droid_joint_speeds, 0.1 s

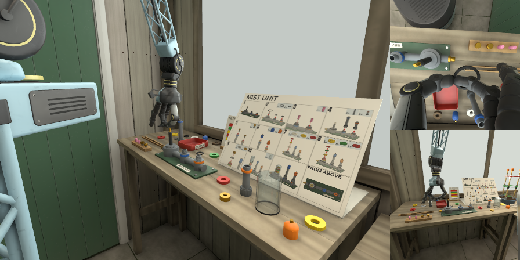R joints 11 40 2 111 4 35 -65, 636 -74 116, -10 8 -99, 60 80 0, 0, tips 0 -14 157, 30 101 173, 0 9 160, -30 100 173. Torso joints 544. Camera -216 -460 312, 93 28 -23, 28 -96 -1

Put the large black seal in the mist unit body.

[0.37, -0.14, 0.03, 0.11, 0.04, 0.31, -0.28, 1.00, 0.000, 0.000, 0.000, 0.000, 0.000, 0.000, 0.000, 0.000, 0.000, 0.000, 0.000, 0.000, 0.000]
